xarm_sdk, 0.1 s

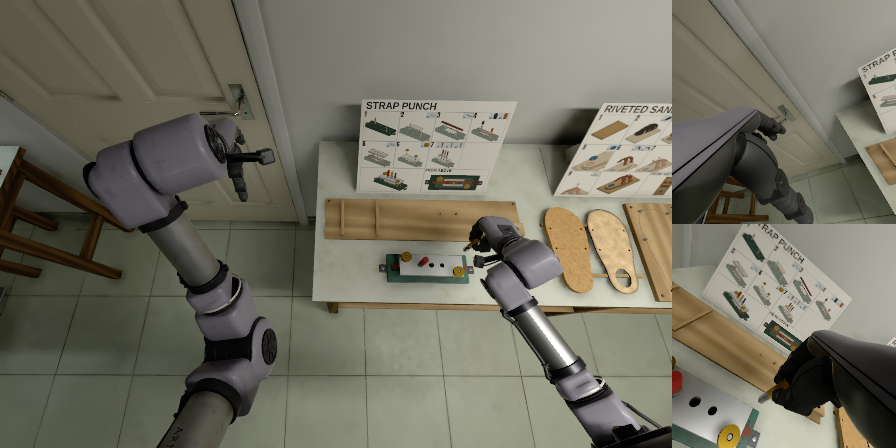R 366 -423 160, 1 0 -100, 95 -30 1, 6, tips 15 35 124, 21 56 126, 5 56 125, -12 42 56, -28 39 51. L 545 86 439, 0 1 -100, -100 1 0, 96, tips 15 12 123, 26 -105 124, 5 -106 125, -16 -106 122, -40 -102 103. Base. Camera 214 -13 918, 35 -9 -93, -24 -97 0
right.set_servo_cartesian([366.4, -423.0, 160.2, 179.6, -0.1, 72.5])
right.set_gripper_position(53)
right.move_thumb(14.8, 35.1, 124.4)
right.move_index(21.2, 56.2, 126.0)
right.move_middle(5.0, 55.9, 125.3)
right.move_ring(-11.7, 41.9, 55.7)
right.move_little(-27.5, 39.2, 51.2)
left.set_servo_cartesian([545.0, 85.6, 438.6, -179.9, 0.6, -90.3])
left.set_gripper_position(850)
left.move_thumb(15.0, 12.0, 123.1)
left.move_index(25.9, -105.4, 124.4)
left.move_middle(5.0, -106.2, 125.3)
left.move_ring(-16.1, -106.3, 121.7)
left.move_little(-39.7, -102.0, 103.2)
base.move(0.0, 0.0, 0.0)

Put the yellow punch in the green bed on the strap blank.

right.set_servo_cartesian([358.0, -370.7, 155.1, 180.2, 0.0, 74.0])
right.set_gripper_position(0)
right.move_thumb(16.7, 46.5, 120.3)
right.move_index(20.2, 49.2, 123.6)
right.move_middle(5.0, 51.3, 123.0)
right.move_ring(-11.5, 41.5, 56.4)
right.move_little(-27.2, 38.9, 51.9)
left.set_servo_cartesian([545.0, 85.7, 438.5, -179.9, 0.5, -90.3])
base.move(0.2, 0.1, 0.0)
